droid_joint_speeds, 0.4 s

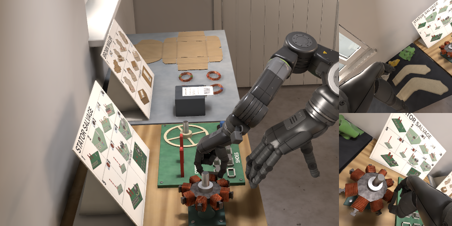R joints 125 28 -113 92 -109 72 -95, 634 -133 96, 0 0 -100, 96 -29 0, 20, tips 15 22 124, 15 72 125, 6 44 74, -10 40 66, -21 39 60. L joints 135 52 -76 91 -93 101 -141, 528 283 360, -1 0 -100, -100 0 1, 96, tips 15 12 123, 21 -106 124, 4 -106 125, -13 -107 122, -28 -104 102. Torso joints 141. Base. Camera 723 1145 939, 1 -89 -45, -100 1 -5

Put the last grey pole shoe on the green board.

[0.00, 0.00, 0.00, 0.00, -0.01, 0.00, 0.01, 0.96, 0.003, 0.028, -0.008, 0.005, -0.032, -0.008, 0.000, 0.000, -0.007, 0.000, 0.000, -0.007, 0.000, 0.001, -0.008, 0.00, 0.00, 0.00, 0.00, 0.00, 0.00, 0.00, 0.00, 0.000, 0.000, 0.000, 0.000, 0.000, 0.000, 0.000, 0.000, 0.000, 0.000, 0.000, 0.000, 0.000, 0.000, 0.000, 0.000, 0.000, 0.000, 0.000]
